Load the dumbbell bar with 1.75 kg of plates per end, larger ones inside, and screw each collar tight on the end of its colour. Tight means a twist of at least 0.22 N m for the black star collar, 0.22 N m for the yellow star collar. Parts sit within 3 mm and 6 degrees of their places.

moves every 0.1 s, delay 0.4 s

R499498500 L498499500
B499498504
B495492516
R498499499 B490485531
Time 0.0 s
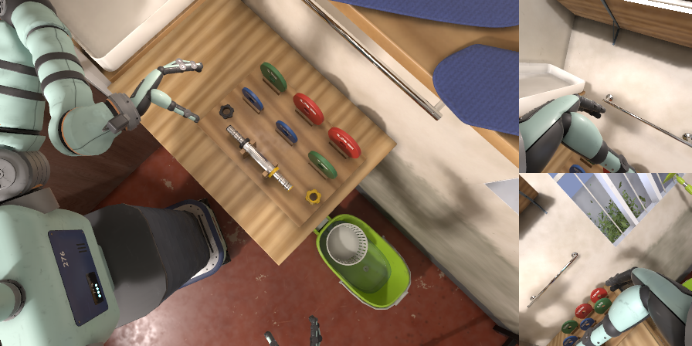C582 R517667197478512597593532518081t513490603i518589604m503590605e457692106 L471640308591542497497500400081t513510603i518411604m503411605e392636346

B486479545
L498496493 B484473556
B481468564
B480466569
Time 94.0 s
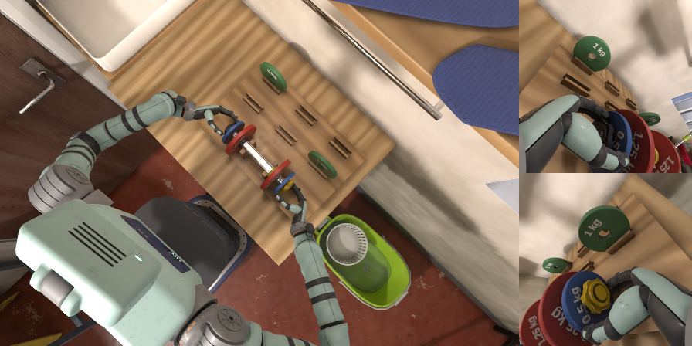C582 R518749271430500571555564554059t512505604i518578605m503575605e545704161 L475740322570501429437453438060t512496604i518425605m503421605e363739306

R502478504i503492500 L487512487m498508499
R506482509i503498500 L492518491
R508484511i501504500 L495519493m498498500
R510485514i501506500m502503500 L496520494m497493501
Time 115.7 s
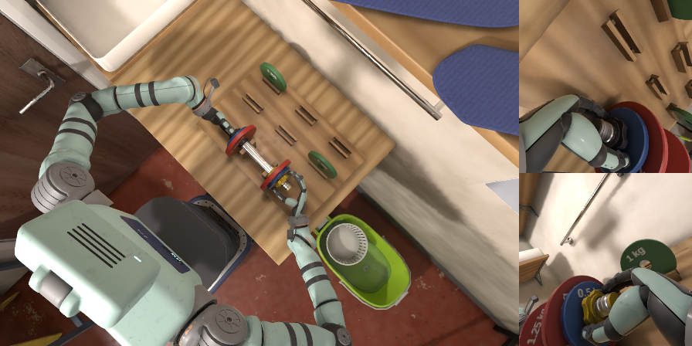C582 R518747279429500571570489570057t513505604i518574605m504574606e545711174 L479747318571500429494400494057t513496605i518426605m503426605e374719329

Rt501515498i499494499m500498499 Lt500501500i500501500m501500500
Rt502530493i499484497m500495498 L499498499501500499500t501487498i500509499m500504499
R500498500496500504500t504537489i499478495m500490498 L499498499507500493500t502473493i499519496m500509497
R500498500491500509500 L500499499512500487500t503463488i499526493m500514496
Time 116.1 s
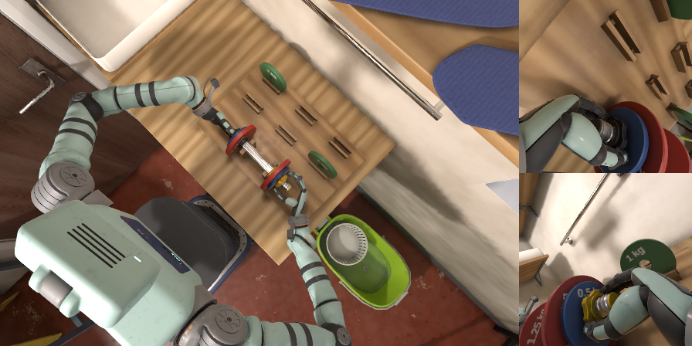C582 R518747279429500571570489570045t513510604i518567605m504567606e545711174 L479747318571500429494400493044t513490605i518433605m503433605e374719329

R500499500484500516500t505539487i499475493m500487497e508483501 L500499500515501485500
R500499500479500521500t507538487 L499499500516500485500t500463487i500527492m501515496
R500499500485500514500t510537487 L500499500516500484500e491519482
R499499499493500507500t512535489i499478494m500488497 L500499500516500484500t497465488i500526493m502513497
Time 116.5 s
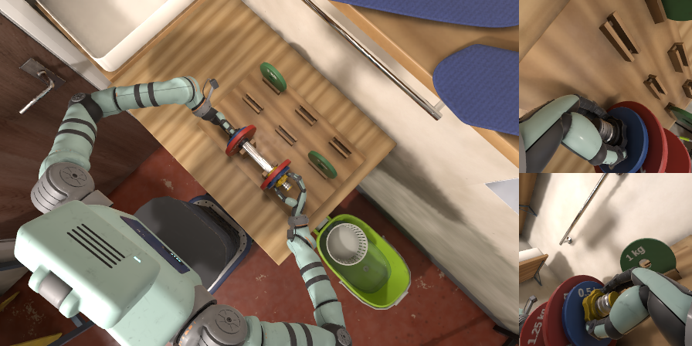C582 R518747279429500571571492570041t511512604i518566605m504566605e546711174 L479747318571500429490401489042t514488605i518433605m503434605e373720328

R499500499489500511500t514532491i499481496m500490498 L500499499516500484500t495467489i499524494m502512497
R500500500482500518500t514529492i498482496 L500499499514500485500t493470491i500521495m502510497
R499499500482500517500t515526494i497484497m500492498 L499498499509500490500t491473493i500519496m502509498
R499498499486500513500t516524495i496486497 Lt490475494i501518497
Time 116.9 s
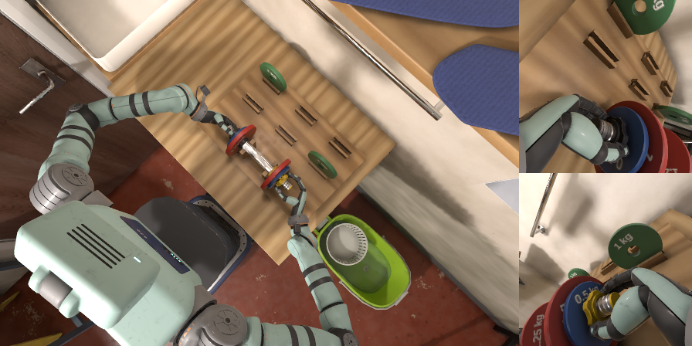C582 R518747280429500571569525568040t505513604i518565605m504566605e548704173 L479747318570501429468411467039t518487605i518434605m502436605e368727322

R499498499492499508500t518522495i496487497m499493498 Lt489477494i500517497m501509498
R500497500t518521496 Lt489477494m501508498
Ri498485497m500495499 Lt490477494
Rt518526493i499482496m500494499 Lt490474493i500518496m502509497
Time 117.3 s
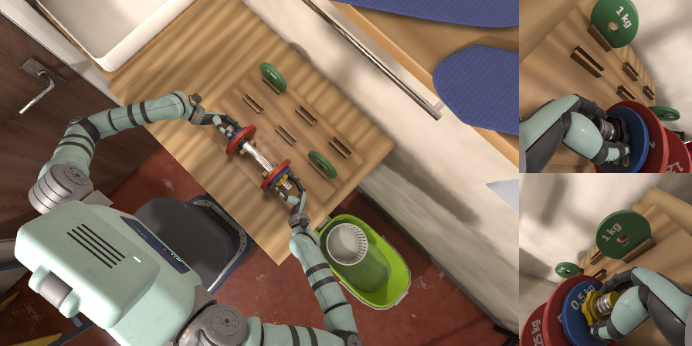C582 R518747280430500571561551560040t504513604i520565605m504566605e550699174 L479747318570500429452427452040t519487605i517434605m503436605e366733316

R500496501499500501500t519528492i499480496m500493499 L500499499502500498500t491471492i500520495m502511497
R500496501495500504500t519529492 L499499499508500492500t491470491i500521495
R500495501492501508500t520529491i498479495 L499499500513500487500t491469491
R501495501491501510500t520528492 L499499499510500490500
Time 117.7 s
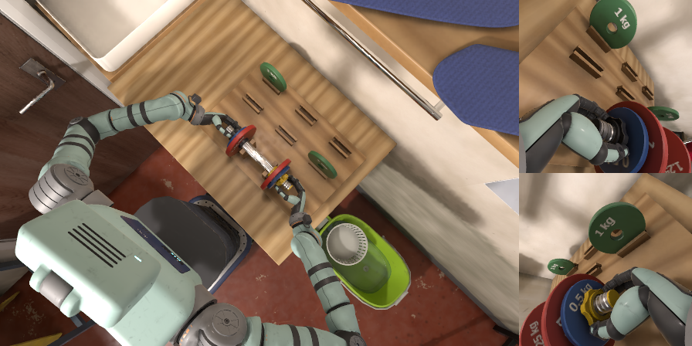C582 R518748279429500571557559557039t506514604i518566605m503565604e551697174 L479747318570500429452427452040t517488605i518434605m503435605e366733315

R501495501491500509500 L499499499505500495500
R500497501494500506500 Lt488469490
hold
Rt502527493i499482496m501491498 Lt487470490i500519495
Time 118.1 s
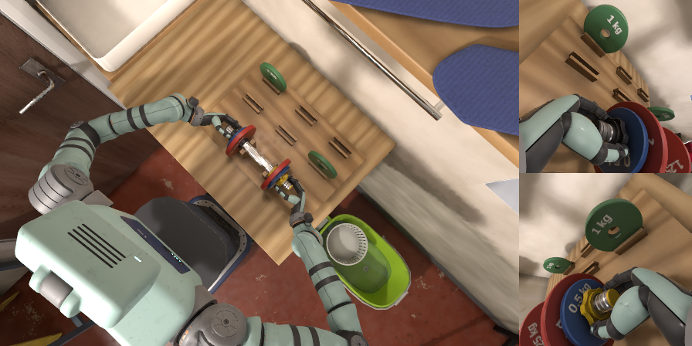C582 R518748279430500571554565553039t506514604i518567605m502564605e552695176 L479747318570501429445437445040t518488605i518435605m503435605e365736312

Rt500526493
Rt493520495
Rt494514497i500489498m501494498 Lt495477495i499514497m501508498
Rt498505500i500496500m500498500 Lt496492499i500505499m500503499
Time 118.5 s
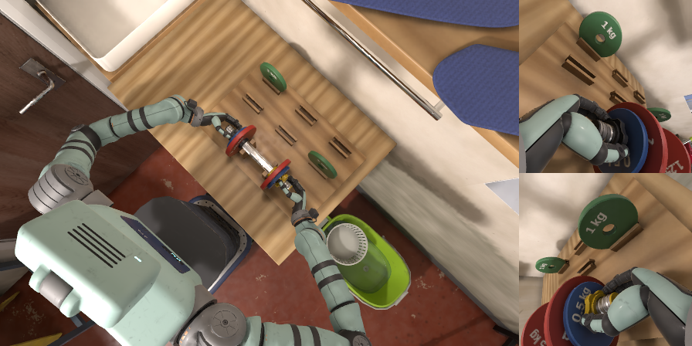C582 R518747280430500571548574548039t522514604i517565605m502565605e552693176 L479747318571500429443440443040t517488605i518435605m503435605e365737311

R497500498t501500500i500501500m500501500 Lt500501500i500499500m500499500
Rt501500500i500501500m500501500 Lt499501500i500499500
Rt500499500i499502500m500502500 Lt499502500i500498500m500498500
Rt499498500i499502500m500502500 Lt499502500i500498500m500498500
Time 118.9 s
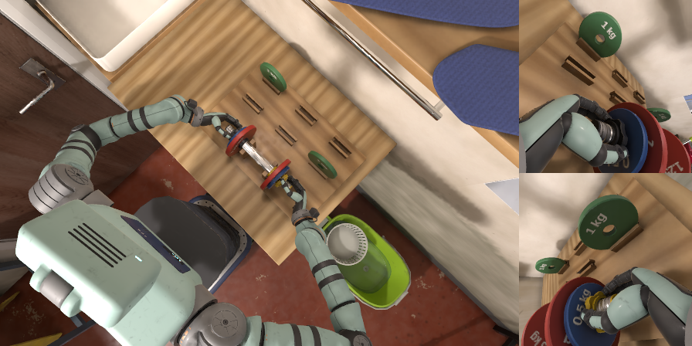C582 R519747280430500571548574547035t525517604i517564605m502565605e552692177 L480747318571500429443440443041t516489604i519436605m504435605e365737311

Rt497493500i499505500m500506500 L499499499t498505500i500495500m500494500
Rt492486500i500511500m501510500 Lt498509500i499489500m500490500
Rt488482500i501517499m501514500 Lt497512500i499486500m500486500
Rt490483500i501516499m501517500 Lt498514499i499484499m500483500
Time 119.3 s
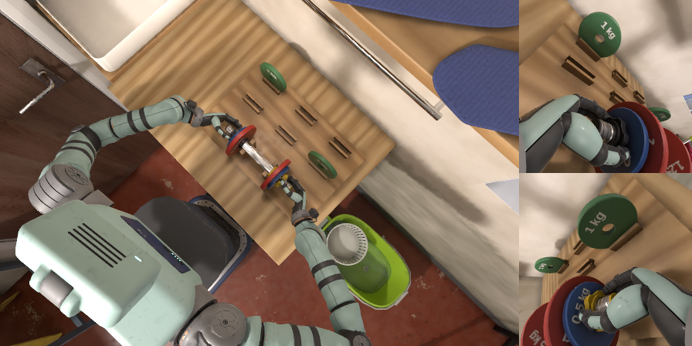C582 R518747280430500571547574547040t527515604i517567605m502567605e552692176 L479747318570501429443441443046t517492604i519433605m503433605e365737310

Rt493487499i501511499 Lt498511499i500489499m500487500
Li500494499
hold
hold
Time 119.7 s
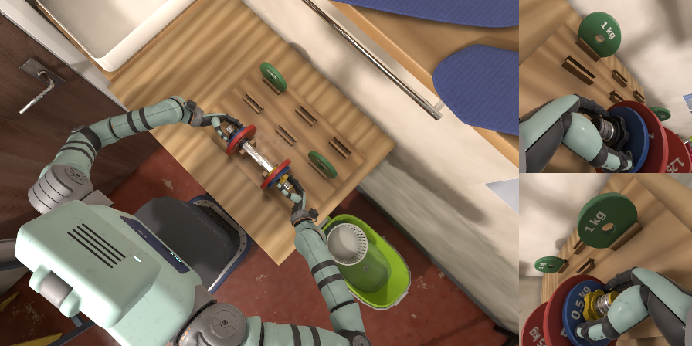C582 R518747280430500571547574547068t518500605i517581605m503580606e552693176 L479747318570501429443441443069t514502605i518420605m503421606e365737310

hold
hold
hold
R501498498 L497498501
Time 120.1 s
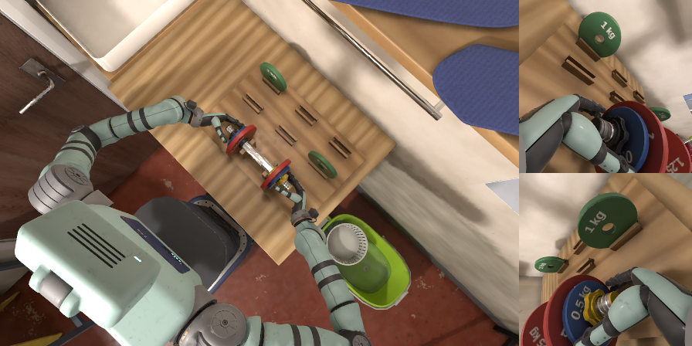C582 R518747280430500571547574547081t514490603i517589604m503589605e552693176 L479747318570501429443441443081t513510603i518411604m503411606e365737310

R503498496 L495498504
R507498492 L492498508
R510497487 L488497510
R510494482 L483494509
R507491479 L478490507
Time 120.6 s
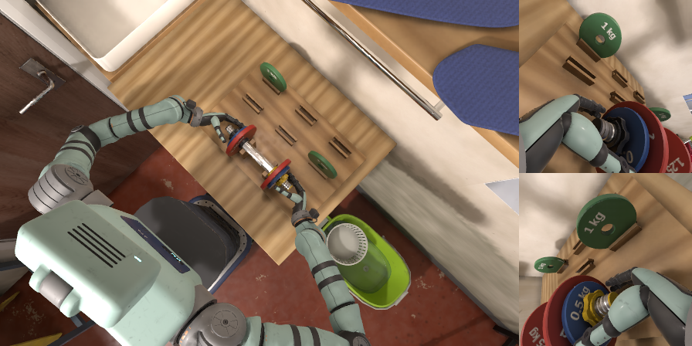C582 R519747279430500571547574547081t513490603i517589604m503589605e552693176 L479747319570501429443441443081t513511603i518411604m503410606e365737310

R500486476 L474486501e479492496
R494482474t499500500 L473482495
R490480475 L475480491
R488482478 L478481489
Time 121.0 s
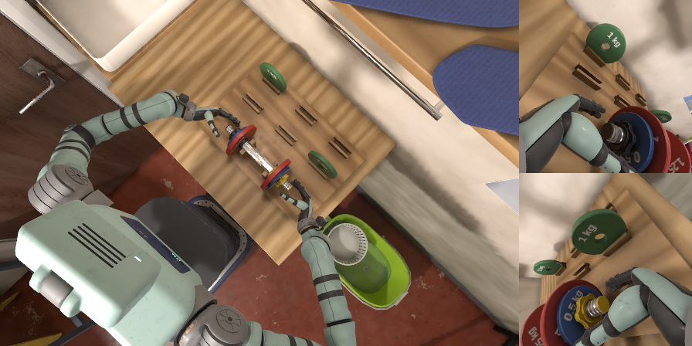C582 R523746273430500571548574547081t513490603i517589604m503589605e547700165 L473745323571501429443441443081t513511603i518411604m503410606e361735311

R490486484 L484486491
R494491491500499500500 L490491494
R497495496 L495495497
hold
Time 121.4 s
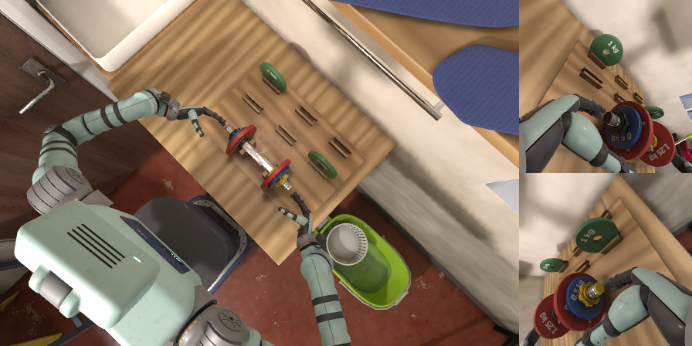C582 R521739262430501571548574547081t513490603i517589604m503589605e544693153 L462738321571501429443441442081t513511603i518411604m503410606e350730309

hold
hold
hold
hold
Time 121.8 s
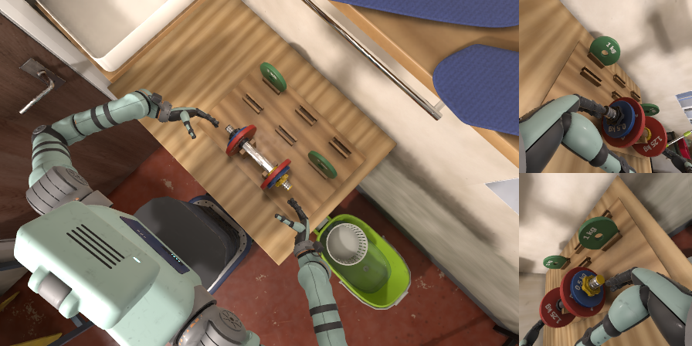C582 R519736258429501571548574547081t513490603i517589604m503589605e542689149 L458735319571501429443441443081t513511603i518411604m503410606e345727308

hold
hold
hold
hold
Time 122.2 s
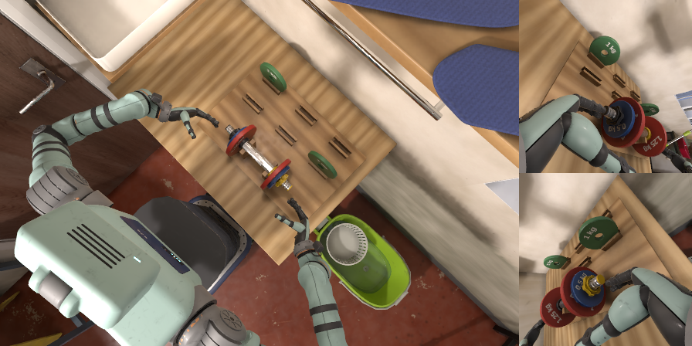C582 R519736258429500571548574547081t513490603i517589604m503589605e542689149 L458735319570501429443441443081t513511603i518411604m503410606e345727308

hold
hold
hold
hold
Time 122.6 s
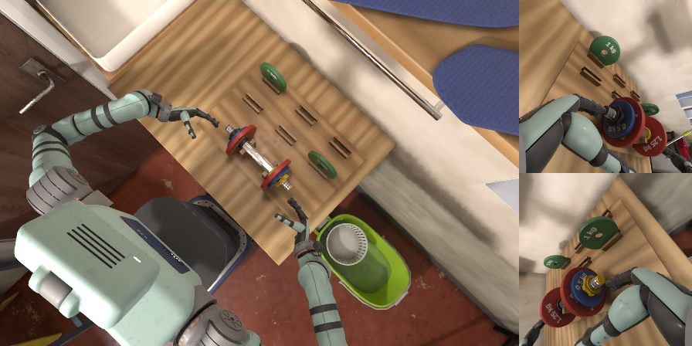C582 R519736258429500571548574547081t513490603i517589604m503589605e542689149 L458735319570501429443441443081t513511603i518411604m503410606e345727308

hold
hold
hold
hold
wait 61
done
